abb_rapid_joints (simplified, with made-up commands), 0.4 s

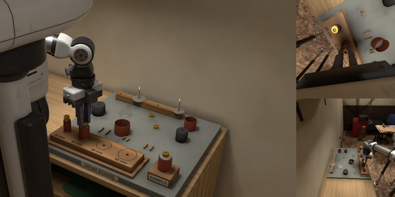R joints -83 106 89 142 79 78 -137, 533 57 918, 0 0 -100, 98 -19 0, 16. Torso joints 627. Base. Camera -163 -486 1455, 80 38 -46, 46 -89 7
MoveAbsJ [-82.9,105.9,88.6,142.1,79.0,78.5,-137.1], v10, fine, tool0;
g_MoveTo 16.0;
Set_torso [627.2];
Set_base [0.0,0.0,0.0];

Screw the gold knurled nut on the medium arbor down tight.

MoveAbsJ [-82.8,101.9,87.2,142.2,80.7,82.4,-84.9], v40, fine, tool0;
g_MoveTo 9.7;
Set_base [-0.2,-0.1,0.0];
